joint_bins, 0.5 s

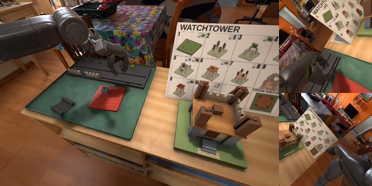R joints 150 81 -78 100 -79 103 -169, 429 -431 306, 0 0 -100, 98 22 0, 96, tips 15 -12 123, 21 106 124, 4 106 125, -13 107 122, -28 104 102. L joints 136 48 -108 96 100 -53 9, 621 180 128, 2 3 -100, -79 61 0, 21, tips 15 -29 125, 23 -65 126, 6 -65 125, -10 -40 66, -22 -39 59. Torso joints 89. Base. Camera 249 15 422, 65 16 -74, 17 -98 -6

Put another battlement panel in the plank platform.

128 128 128 128 128 129 128 255 128 128 128 128 128 128 128 128 128 128 128 128 128 128 128 124 145 108 98 109 136 140 55 128 128 128 128 128 128 128 128 128 128 128 128 128 128 128 127 128 128 128
